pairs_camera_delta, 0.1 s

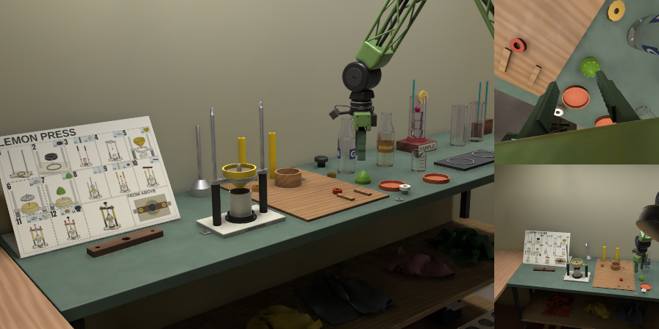R 341 -25 1796, 3 97 25, 9 -25 96, 61. Base. Camera 536, -3 -97 -25

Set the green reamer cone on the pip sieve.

position x=+14 y=+17 z=+29 rotation rx=+0.3 ry=+0.0 rz=-0.1 | base forward=+0 left=+0 turn_left=+0.0
